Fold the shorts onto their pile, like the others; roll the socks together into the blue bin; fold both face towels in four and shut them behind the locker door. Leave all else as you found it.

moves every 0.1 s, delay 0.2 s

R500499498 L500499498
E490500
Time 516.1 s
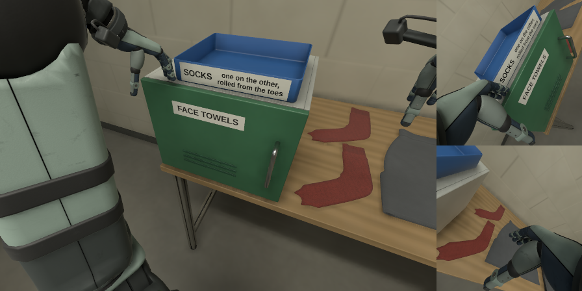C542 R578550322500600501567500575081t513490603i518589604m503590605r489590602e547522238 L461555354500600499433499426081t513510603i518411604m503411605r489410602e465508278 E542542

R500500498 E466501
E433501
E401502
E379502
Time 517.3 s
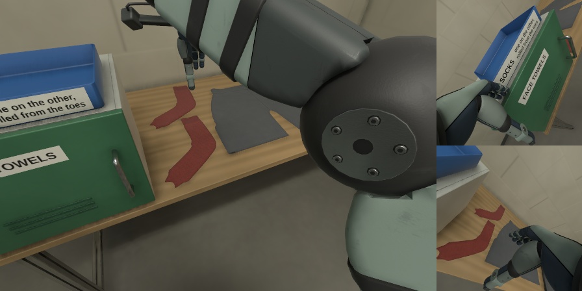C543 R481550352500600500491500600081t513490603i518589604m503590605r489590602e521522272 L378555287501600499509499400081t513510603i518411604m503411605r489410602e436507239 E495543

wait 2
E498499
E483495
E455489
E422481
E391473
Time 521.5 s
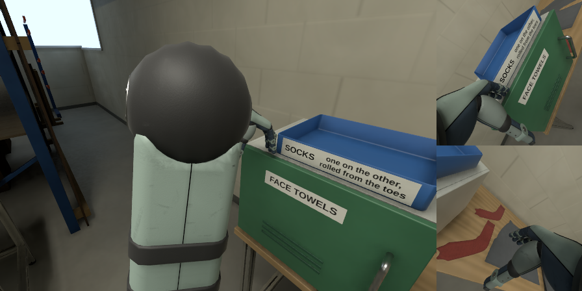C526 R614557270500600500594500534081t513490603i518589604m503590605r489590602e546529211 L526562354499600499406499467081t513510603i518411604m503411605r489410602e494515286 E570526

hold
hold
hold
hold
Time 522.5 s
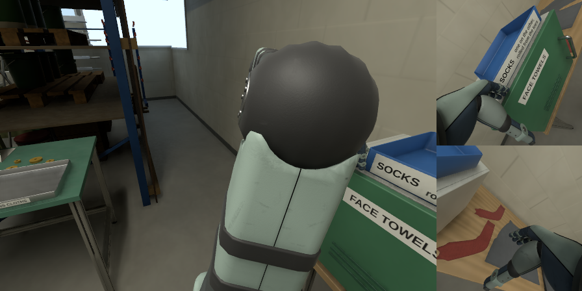C526 R622557236500600500600500507081t513490603i518589604m503590605r489590602e541529198 L560562341499600500400499493081t513510603i518411604m503411605r489410602e510515284 E586526

R498483498e501483500 L499483498e502483500
R499478499e501481502 L499478498e501480501
R499474499e501481504 L499473499e499478502
R499473499e501481504 L499473499e498479503
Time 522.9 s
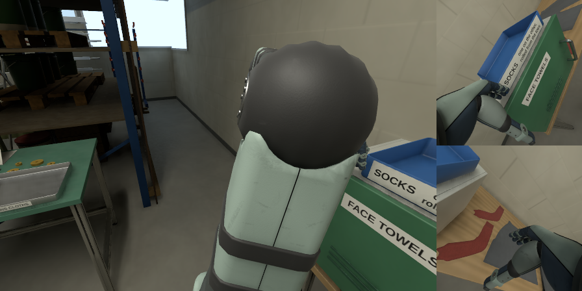C526 R622557236500600500600500507081t513490603i518589604m503590605r489590602e541530198 L560562341499600499400499493081t513510603i518411604m503411605r489410602e510516284 E586526

R498477499e501481503 L498476499e500479502
R498479499e501480501 L498478499e501480501
R499479498e501481501 L499479498e501480501
R499478498e501481501 L499479498e501480501
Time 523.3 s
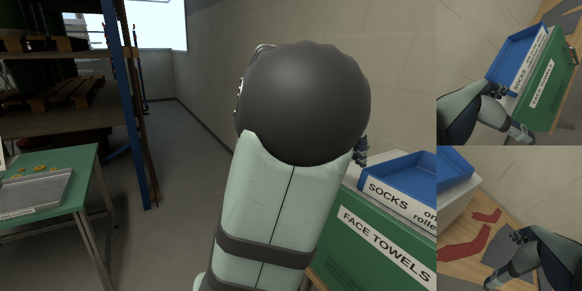C526 R622555236500600500600500507081t513490603i518589604m503590605r489590602e541531199 L560560341499600500400499493081t513510603i518411604m503411605r489410602e509516284 E586526

R499478498e501481501 L499478498e501480501
R499480499e501481500 L499479499e501480501
R498481499e502481501 L499480499e501480501
R498480498e502481500 L499480499e501480501
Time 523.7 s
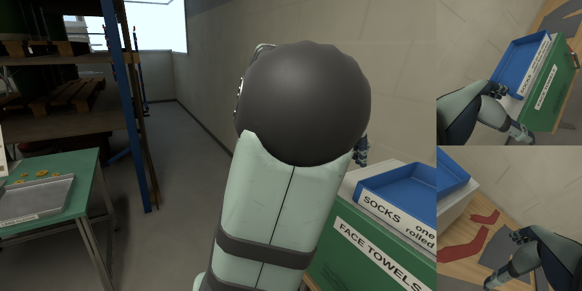C526 R622555236500600500600500507081t513490603i518589604m503590605r489590602e541531199 L560560341499600500400499493081t513510603i518411604m503411605r489410602e509516284 E586526

R499478498e501481501 L499478499e501480501
R499480498e501480501 L499479498e502480501
R498480499e501481501 L498479498e501480500
R498480499e501481501 L498480499e501480500
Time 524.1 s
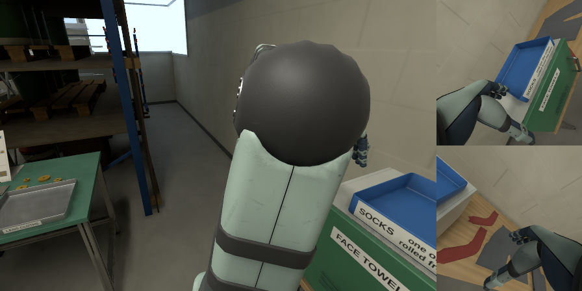C526 R622555236500600500600500507081t513490603i518589604m503590605r489590602e541531199 L560560341499600500400499493081t513510603i518411604m503411605r489410602e509516284 E586526

R498480499e501481500 L499480499e502480501
R499483498e502480498 L499483499e504480500
R499488498e502483497 L499488498e504484499
Re502492499 L499494498e503492500
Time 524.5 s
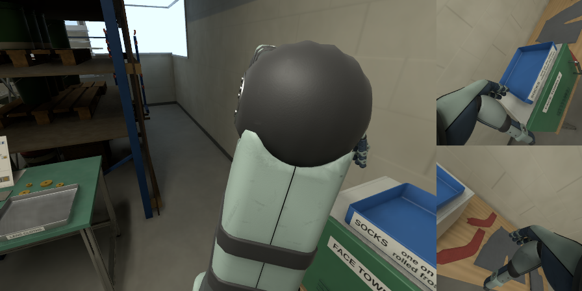C526 R622556236500600500600500507081t513490603i518589604m503590605r489590602e541531199 L560561341499600500400499494081t513510603i518411604m503411605r489410602e509516284 E586526

hold
hold
hold
hold
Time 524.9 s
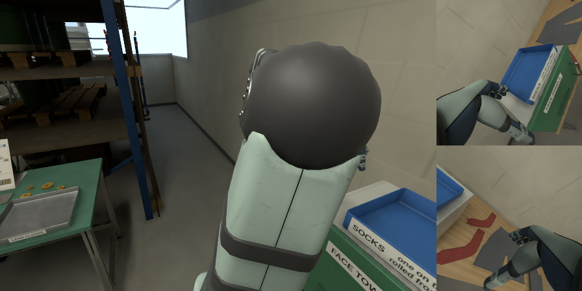C526 R622557236500600500600500507081t513490603i518589604m503590605r489590602e541529198 L560563341499600500400499493081t513510603i518411604m503411605r489410602e510515284 E586526

hold
E490502
E468508
E438516
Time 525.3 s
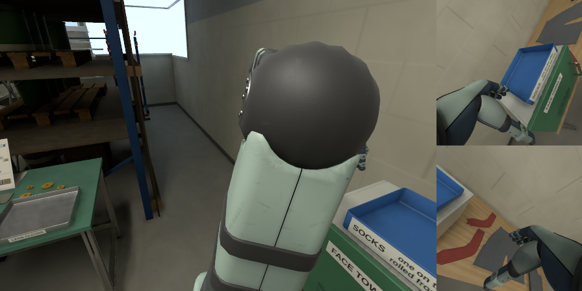C526 R622557237500600500600500507081t513490603i518589604m503590605r489590602e541529198 L560562341499600499400499493081t513510603i518411604m503411605r489410602e510515284 E586526

E406525
E379532
E358538
E345541
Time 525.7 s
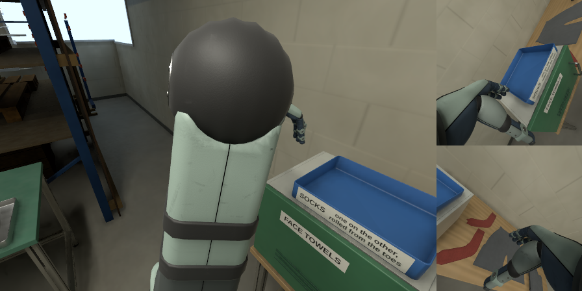C530 R614555271500600500594500535081t513490603i518589604m503590605r489590602e547527212 L525560354499600499406499466081t513510603i518411604m503411605r489410602e493513286 E570530

E341543
E347541
E361537
E383531
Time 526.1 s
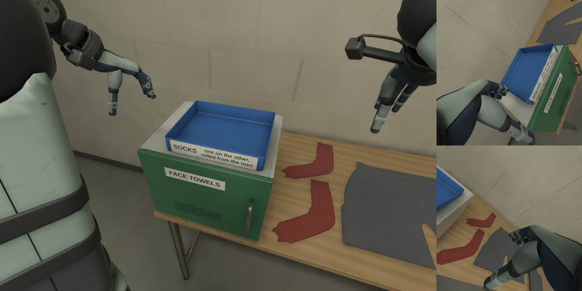C540 R560551335500600500553500585081t513490603i518589604m503590605r489590602e544523247 L439556346500600499447499415081t513510603i518411604m503411605r489410602e456508272 E532540

E412524
E445515
hold
hold
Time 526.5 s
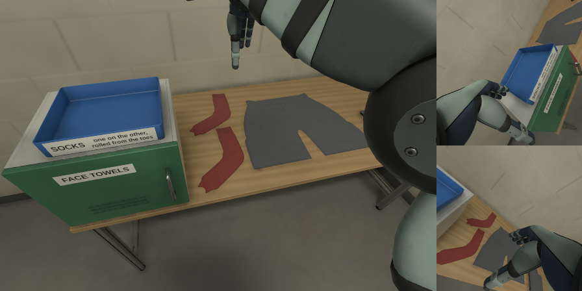C548 R501548354500600500506500600081t513490603i518589604m503590605r489590602e528520268 L389553306500600499493499400081t513510603i518411604m503411605r489410602e439505249 E503548

hold
hold
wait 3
B501498500
B502494501
